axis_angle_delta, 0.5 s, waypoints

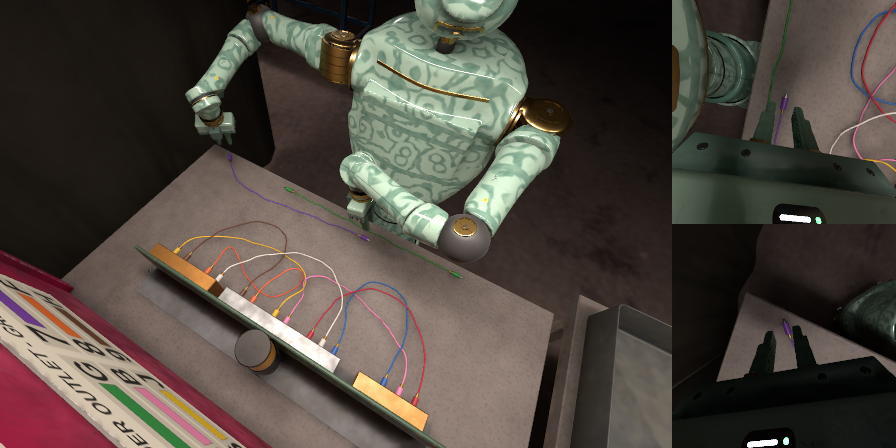R 217 -588 87, -19 -16 -97, -61 79 -1, 24. L 253 -13 91, -1 26 -97, 100 5 0, 23. Base. Camera 717 117 842, -47 -24 -85, -50 86 4

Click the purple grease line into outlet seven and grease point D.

right position: 0.5 0.0 -0.1; rotation: -0.02 0.99 0.11 0.3
left position: 0.5 0.0 -0.2; rotation: 0.00 1.00 0.06 0.3
base: 0.1 0.0 0.0
